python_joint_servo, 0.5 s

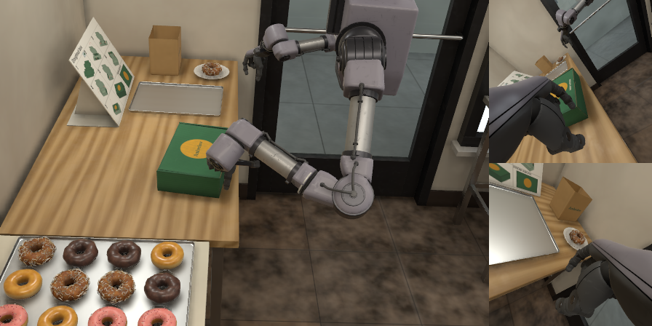R joints -29 52 124 7 -76 80, 354 -488 971, 0 0 -100, 67 -74 0, 31, tips 15 14 125, 23 78 125, 5 43 74, -11 40 66, -27 38 59. L joints -8 46 126 86 -78 -52, 359 261 1003, 3 -17 -98, -17 97 -17, 30, tips 15 -16 125, 23 -77 126, 5 -43 74, -11 -40 66, -27 -38 59. Torso joints 559. Base. Camera 219 1504 1922, 6 -82 -57, -99 -11 5
right.servo_j([-0.502, 0.904, 2.163, 0.125, -1.324, 1.405])
right.gripper.move(0.031)
right.move_thumb(0.015, 0.014, 0.125)
right.move_index(0.023, 0.078, 0.125)
right.move_middle(0.005, 0.043, 0.074)
right.move_ring(-0.011, 0.040, 0.066)
right.move_little(-0.027, 0.038, 0.059)
left.servo_j([-0.134, 0.808, 2.198, 1.496, -1.355, -0.909])
left.gripper.move(0.030)
left.move_thumb(0.015, -0.016, 0.125)
left.move_index(0.023, -0.077, 0.126)
left.move_middle(0.005, -0.043, 0.074)
left.move_ring(-0.011, -0.040, 0.066)
left.move_little(-0.027, -0.038, 0.059)
torso.move(0.559)
base.move(0.000, 0.000, 0.000)

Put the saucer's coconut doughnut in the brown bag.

right.servo_j([-0.503, 0.914, 2.160, 0.130, -1.321, 1.411])
right.move_index(0.023, 0.078, 0.126)
right.move_ring(-0.011, 0.040, 0.065)
left.servo_j([-0.128, 0.794, 2.197, 1.488, -1.366, -0.906])
left.gripper.move(0.029)
left.move_thumb(0.015, -0.016, 0.124)
left.move_middle(0.005, -0.043, 0.073)
left.move_ring(-0.011, -0.040, 0.065)
left.move_little(-0.027, -0.037, 0.058)
base.move(0.024, -0.062, 0.030)
